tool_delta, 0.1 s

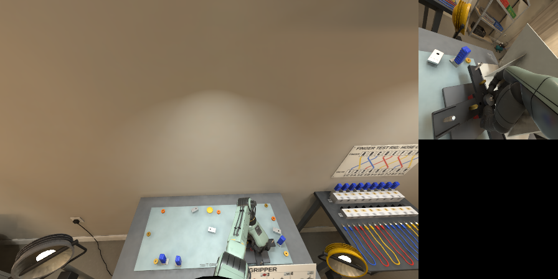R 260 983 334, -11 99 -9, 66 0 -75, 17, tips 18 30 129, 28 80 131, 8 53 91, -13 49 82. Base. Camera 1068, 0 60 80, 100 0 0

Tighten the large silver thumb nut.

R500500500500500500494t486505500i512494500m500500500r500500499 B500500500
